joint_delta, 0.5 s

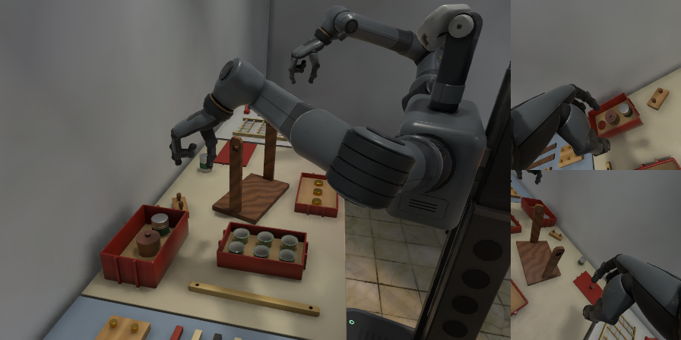R joints 127 111 -97 126 113 -68 13, 481 -280 336, 0 -1 -100, 88 48 -1, 28, tips 17 16 123, 26 77 125, 6 44 75, -13 41 67. L joints 99 101 -85 130 76 -77 75, 539 311 261, -1 0 -100, -92 -38 0, 37, tips 16 -10 124, 27 -83 125, 6 -44 75, -13 -40 67. Torso joints 520. Base. Camera 112 943 636, 35 -81 -46, -91 -41 4

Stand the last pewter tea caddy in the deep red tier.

R500500500500500500500501t500500500i500500500m500500500r500500499 L489304465425431530582500t500500500i500500500m500500500r500500500 B500500500
